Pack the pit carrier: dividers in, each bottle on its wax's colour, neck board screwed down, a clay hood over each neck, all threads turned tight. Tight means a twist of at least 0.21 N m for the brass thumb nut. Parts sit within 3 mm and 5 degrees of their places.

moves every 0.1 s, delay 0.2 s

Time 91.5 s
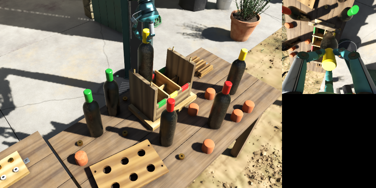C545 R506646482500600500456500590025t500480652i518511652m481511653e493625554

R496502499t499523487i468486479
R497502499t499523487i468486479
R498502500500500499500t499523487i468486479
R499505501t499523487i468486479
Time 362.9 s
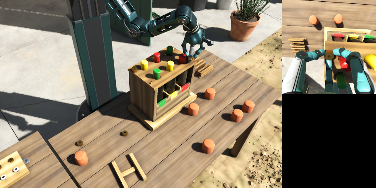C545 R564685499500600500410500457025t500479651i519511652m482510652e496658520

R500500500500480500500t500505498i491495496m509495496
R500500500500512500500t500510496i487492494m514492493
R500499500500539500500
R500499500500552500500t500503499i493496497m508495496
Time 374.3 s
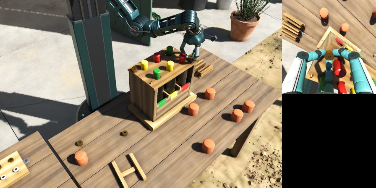C545 R564686499500600500423500436022t500480651i517510651m483510652e498656519

R500500500500546500500t500502499i496498498m504498498
R500500500500531499500t500501500i499500500m500500501
R499500500500504500500t500499500i501500500m499501500
R499500500500473500500t500499500i501501500
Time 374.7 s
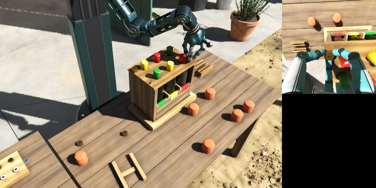C545 R564686499500600500400500497023t500480651i517510651m483510651e495661525

R500500500500453500500
R500500500500446500500
R500499500500453500500t500498501
R501500500500469500500t500505499i492495497m508495497
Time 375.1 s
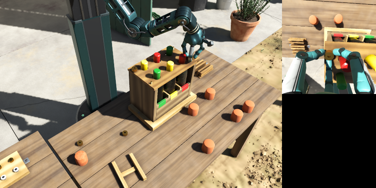C545 R564686499500600500410500457026t500479651i519511652m482510652e497657520

R500500500500496500500t500512495i483490492m516491492
R500500500500527500500t500518492i478487487m522487487
R500500500500548500500t500512494i483490491m518490490
R499499500500554500500t500507497i489494495m511494495
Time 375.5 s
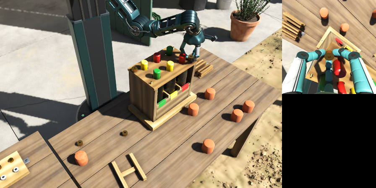C545 R564686499500600500425500434021t500481651i517510651m484509651e498656519

R500499500500546499500t500503499i494497498m506497498
R500499500500531499500t500501500i499500500m499500500
R499499500500504500500t500499500i501500500
R499500500500473500500t500499499m499501499
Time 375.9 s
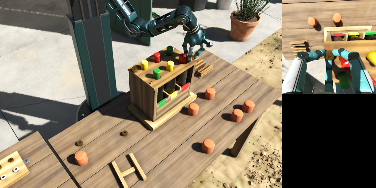C545 R564686499500600500400500497022t500480651i517510651m484509652e495661524

R500500500500453500500i500500499
R500500499500446500500
R501500500500453500500t500502500i496497498m504498499
R501500500500469499500t500509497i487493494m512493495
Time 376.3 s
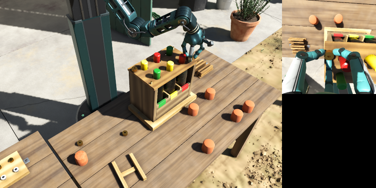C545 R564686499500600500410500457026t500479651i519511652m482510651e497657519

R500500500500496500500t500517493i478487488m521488488
R499499500500527500500t500519490i475485484m525485484
R499499500500548500500t500513494i482490490m519489490
R499499500500555500500t500510496i486492493m515492493
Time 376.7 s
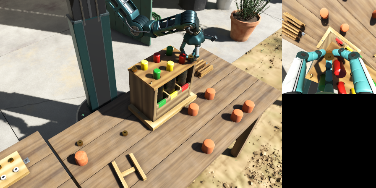C545 R564686499500600500425500434021t500481651i516509651m484509651e498656519

R499499500500547499500t500505498i492496497m507496497
R500499500500531499500t500501500i499500500m500500499
R500500500500504500500t500499500i500500499m499500500
R499500500500473500500i500500499
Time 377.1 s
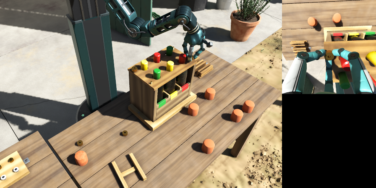C545 R564686499500600500400500497022t500480651i517510651m484509651e495661524

R499500500499453500500t500500499
R500500500500446500500
R501500500500454500500t500503499i497498499m504498498
R501499500500469500500t500509497i488493495m512493495
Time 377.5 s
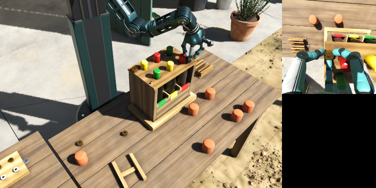C545 R564686499500600499410500457025t500479651i518511651m482510651e497657520

R500499500500496500500t500516493i480489489m520488488
R500499500500527500500t500512495i485491492m516491491
R499499500500548500500t500509496i488493494m514492493
R499499500500554499500t500508497i489494495m512493494
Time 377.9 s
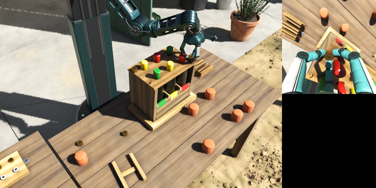C545 R564686499500600500425500434021t500481651i516509651m484509651e498656519

R499499501500546499500t500504498i494497497m506497497
R500499501500531499500t500501500i499500500m501500500
R500500501500505500500t500499500i501500500m499500500
R499500500500474500500
